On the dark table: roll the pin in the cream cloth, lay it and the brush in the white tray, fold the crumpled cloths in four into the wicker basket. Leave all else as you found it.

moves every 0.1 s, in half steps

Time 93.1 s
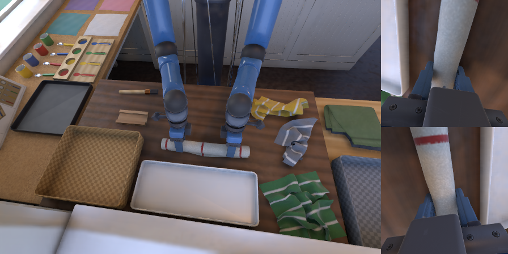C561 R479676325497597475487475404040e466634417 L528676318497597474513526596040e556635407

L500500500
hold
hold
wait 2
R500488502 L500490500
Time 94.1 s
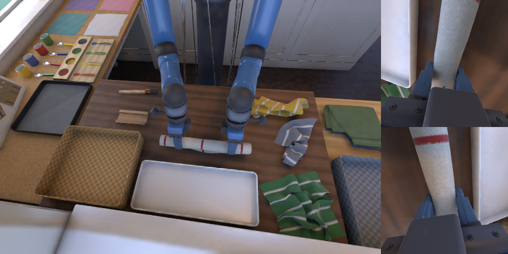C561 R479667324497597474487474404040e466633416 L528667318497596474513526596040e555634406

R496454476 L496456476
R496460468 L496460468
R496464462 L496464464
R493476458 L493476458
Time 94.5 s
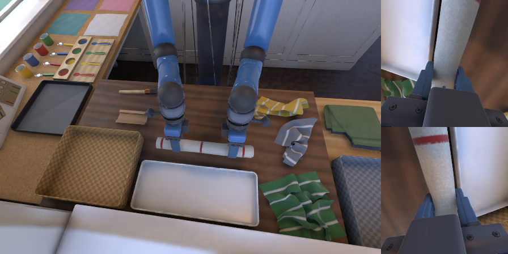C561 R478659317497597474487474404040e467630408 L527659310497597474513526596040e553631398

R489488455 L489488455
R487494453498502500500 L487494453
R487494451 L487496451
R487496451 L487496451
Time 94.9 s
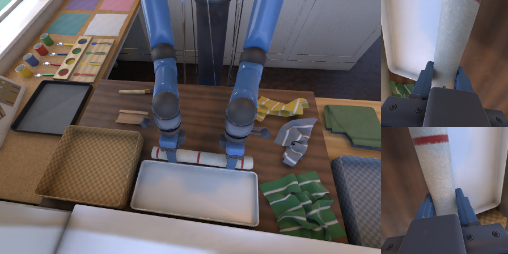C561 R475658306497597474487474404040e466624399 L524658300497597474513526596040e550625389

R487496451 L487496451
R487494451 L487496453
R487494451 L489494453
R489496451 L489496451
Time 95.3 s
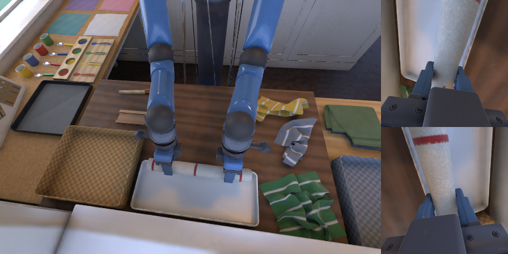C561 R472658295497597474487474404040e466617390 L522658289497597474513526596040e548618379

R489500451 L489500451
R489502449 L489504451
R489504449 L489504451
R489504451 L489504453
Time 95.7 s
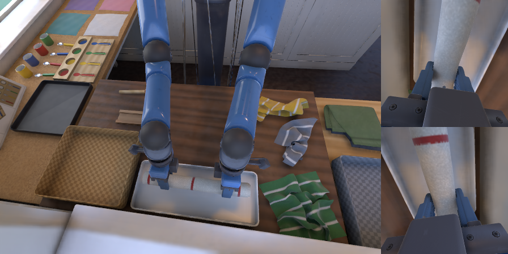C561 R469659284497597474487474404040e465607380 L519659277497597474513526596040e545608370

R491504452 L489506453
R491510456 L491512456
R494518462 L494518464
R496522476 L494524476
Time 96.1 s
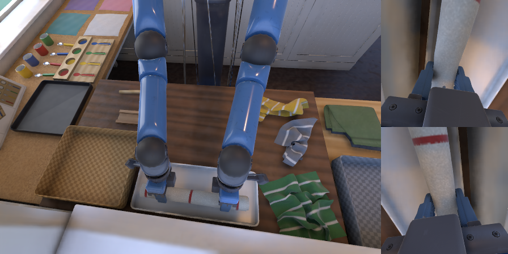C561 R468662275497597474487474404040e464592370 L517663268497597474513526596040e542593360

R497520490 L497520490
R500512500e500448476 L500510500e494450476
Re501472488 Le497472486
hold
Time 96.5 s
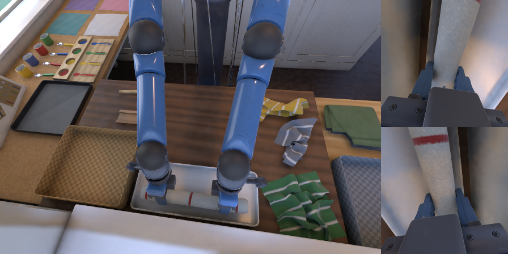C561 R468665274497597474487474404040e465581365 L517665267497597474513526596040e541581355

hold
hold
hold
hold
hold
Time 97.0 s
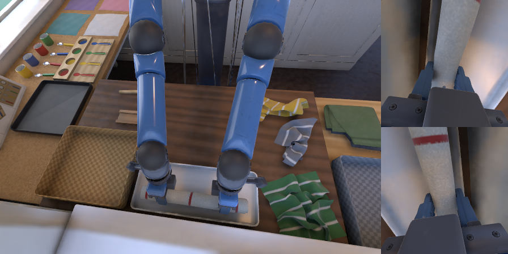C561 R468665274497597474487474404040e465581365 L517665267497597474513526596040e541581355

L500498502
hold
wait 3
R500502498496500500500e501526508 L500502502498500500500e505536512
R500506500494500500500e499554522 L500506502496500500500e508564526
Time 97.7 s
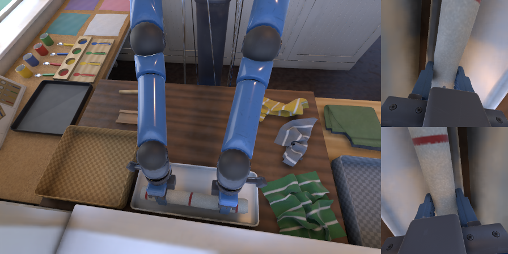C561 R468665274497596473487473405040e465583366 L517666267497596473513527595040e541584356

R502512502492500501500 L500510506494500500500
R500512502490500501500 L500510506492500501500
R500512504490500501500 L501512508492500503500
R500512506492500501500 L501512510492500503500
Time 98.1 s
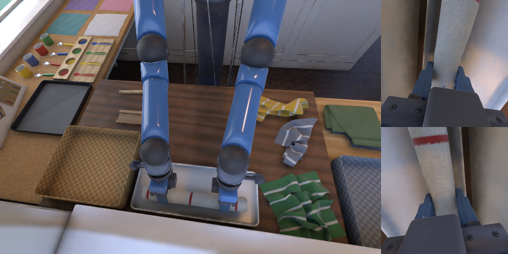C561 R468668275496594467488467406040e464596372 L517668269496594467512533594040e543597362

R503512508 L503512510
R503512510498502500500 L503512512
R501510512 L501510512
R501510514 L501510514
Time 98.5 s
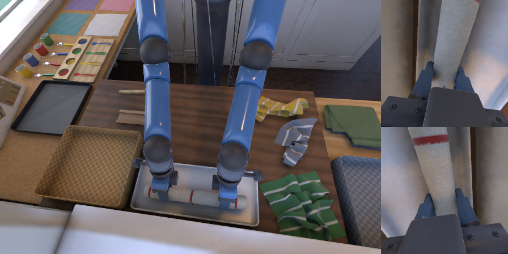C561 R468671277496594466488466407040e465601375 L518671271496594466512534593040e544603366

R501506514 L501508516
R501504516 L501504516
R501504514 L501504516
R501502508 L501502512
